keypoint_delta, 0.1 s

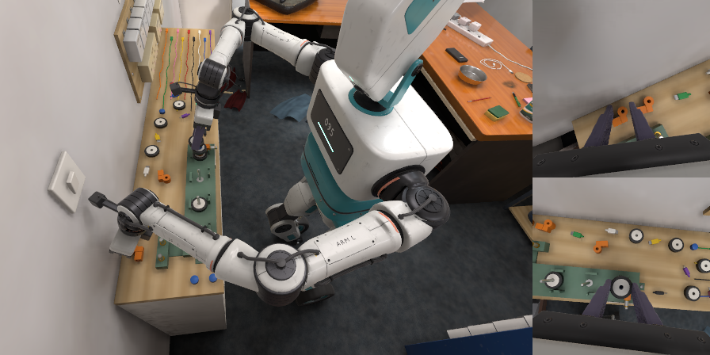R -156 690 615, -25 97 -1, -7 0 100, 46. L -294 744 279, -37 93 6, 16 0 99, 37. Base. Camera 1617, 9 82 57, 99 -10 0

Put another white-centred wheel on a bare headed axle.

R510496450501500509498500489 L500500500500499500500499500 B500500500
